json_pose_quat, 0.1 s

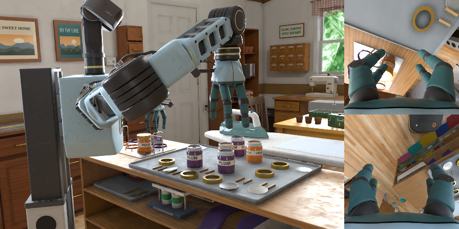R 368 -330 315, 0 0 -100, 0 100 0, 112, tips 19 -66 131, 19 66 131, -19 66 131, -19 -66 131. L 288 492 154, 0 1 -100, -55 -83 -1, 65, tips 18 41 131, 19 -41 131, -19 -40 131, -19 41 131. Base. Camera 112 -1116 445, 15 98 -14, 99 -16 -4
{"right": {"position": [0.368, -0.330, 0.315], "rotation": [0.000, 0.000, 1.000, 0.000], "gripper": 0.112, "thumb": [0.019, -0.066, 0.131], "index": [0.019, 0.066, 0.131], "middle": [-0.019, 0.066, 0.131], "ring": [-0.019, -0.066, 0.131]}, "left": {"position": [0.288, 0.492, 0.154], "rotation": [0.005, -0.957, 0.290, 0.001], "gripper": 0.065, "thumb": [0.018, 0.041, 0.131], "index": [0.019, -0.041, 0.131], "middle": [-0.019, -0.040, 0.131], "ring": [-0.019, 0.041, 0.131]}, "base": [0.000, 0.000, 0.000]}

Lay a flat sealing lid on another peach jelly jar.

{"right": {"rotation": [-0.001, 0.000, 1.000, 0.000]}, "left": {"position": [0.319, 0.415, 0.155], "rotation": [0.001, -0.909, 0.416, 0.002], "index": [0.019, -0.040, 0.131], "middle": [-0.019, -0.041, 0.131]}}
